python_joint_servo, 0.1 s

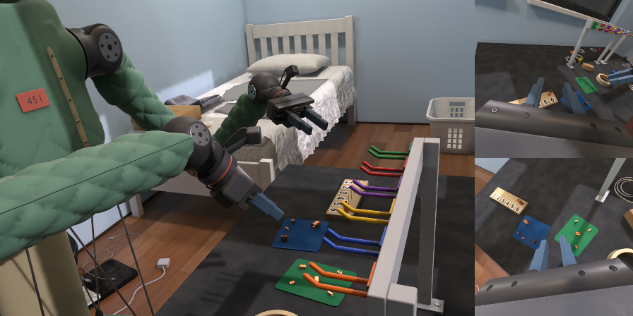R joints 79 47 -90 126 -129 55 -136, 699 -41 128, 48 45 -75, 69 -72 0, 23. L joints 7 34 0 133 -131 58 -1, 693 261 187, 80 -51 -31, -53 -85 3, 37. Torso joints 595. Camera 988 -684 504, -44 82 -36, 89 43 -11
right.servo_j([1.378, 0.829, -1.576, 2.192, -2.248, 0.963, -2.373])
right.gripper.move(0.023)
left.servo_j([0.123, 0.591, -0.007, 2.318, -2.283, 1.017, -0.013])
left.gripper.move(0.037)
torso.move(0.595)

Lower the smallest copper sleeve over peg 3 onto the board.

right.servo_j([1.395, 0.914, -1.585, 2.215, -2.159, 0.908, -2.500])
left.servo_j([0.126, 0.533, -0.099, 2.338, -2.431, 1.082, 0.039])
left.gripper.move(0.032)
